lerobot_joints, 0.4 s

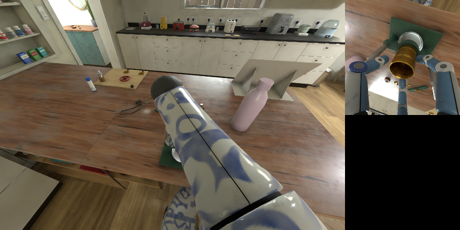R joints 11 -24 45 114 1 78 -42, 286 172 165, 23 -18 -96, 28 95 -12, 68, tips 0 -42 146, 36 21 147, -36 21 146. Torso joints 420. Base. Head 11 46. Camera 19 167 556, 69 13 -72, 19 -98 0
{"j1.pos": 10.6, "j2.pos": -24.1, "j3.pos": 45.3, "j4.pos": 114.4, "j5.pos": 0.7, "j6.pos": 77.5, "j7.pos": -41.9, "grip.pos": 48, "thumb_x.pos": 0.0, "thumb_y.pos": -41.8, "thumb_z.pos": 146.2, "index_x.pos": 35.8, "index_y.pos": 21.1, "index_z.pos": 146.5, "middle_x.pos": -36.4, "middle_y.pos": 20.9, "middle_z.pos": 146.3, "t1.pos": 420.5, "forward.pos": 0.0, "left.pos": 0.0, "turn_left.pos": 0.0, "pan.pos": 11.0, "tilt.pos": 45.7}

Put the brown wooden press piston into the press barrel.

{"j1.pos": 10.4, "j2.pos": -23.5, "j3.pos": 43.6, "j4.pos": 107.2, "j5.pos": -0.1, "j6.pos": 84.5, "j7.pos": -43.0, "grip.pos": 48, "thumb_x.pos": 0.0, "thumb_y.pos": -41.9, "thumb_z.pos": 146.2, "index_x.pos": 36.5, "index_y.pos": 21.5, "index_z.pos": 146.6, "middle_x.pos": -36.7, "middle_y.pos": 21.2, "middle_z.pos": 146.3, "t1.pos": 420.4, "forward.pos": 0.0, "left.pos": -0.2, "turn_left.pos": 0.0, "pan.pos": 11.0, "tilt.pos": 45.7}
